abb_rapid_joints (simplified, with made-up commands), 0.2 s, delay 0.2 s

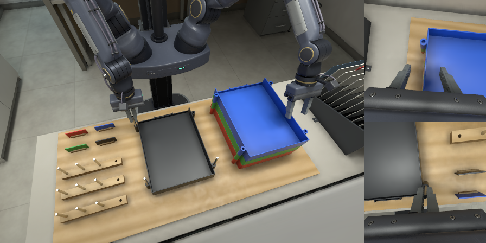R joints -10 28 -10 120 -36 26 31, 423 -206 112, 18 0 -98, -1 -100 0, 6. L joints 18 34 -1 83 -16 34 -12, 599 392 170, 42 0 -91, 1 -100 0, 60. Torso joints 587. Base. Camera 861 -147 749, -50 17 -85, 28 96 3
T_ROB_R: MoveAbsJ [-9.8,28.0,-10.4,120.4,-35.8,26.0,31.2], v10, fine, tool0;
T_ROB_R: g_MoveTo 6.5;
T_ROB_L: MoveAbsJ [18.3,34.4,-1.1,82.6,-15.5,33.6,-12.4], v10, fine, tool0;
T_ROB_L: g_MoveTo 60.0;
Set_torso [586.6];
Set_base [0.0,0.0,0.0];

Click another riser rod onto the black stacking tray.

T_ROB_R: MoveAbsJ [-9.9,27.0,-10.0,120.2,-35.2,27.5,30.7], v20, fine, tool0;
T_ROB_R: g_MoveTo 0.3;
T_ROB_L: MoveAbsJ [18.3,34.2,-1.0,82.8,-15.5,33.6,-12.4], v10, fine, tool0;
Set_base [0.1,0.1,0.0];
